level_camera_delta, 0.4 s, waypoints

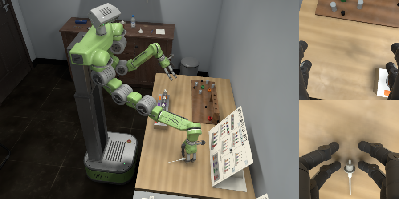R 256 1233 911, -1 100 1, 23 1 -97, 29, tips 18 -23 146, 18 22 147, -18 22 146, -18 -22 146. L 199 1069 1593, 59 81 2, 2 0 -100, 126, tips 18 74 147, 18 -74 147, -18 -74 147, -18 74 147. Base. Camera 1254, 1 65 76, 100 -2 0

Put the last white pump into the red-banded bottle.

R499501499500500500487t500507500i500492500m500494500r500508500 L500501500t500500500i500500500m500500500r500500500 B500500500
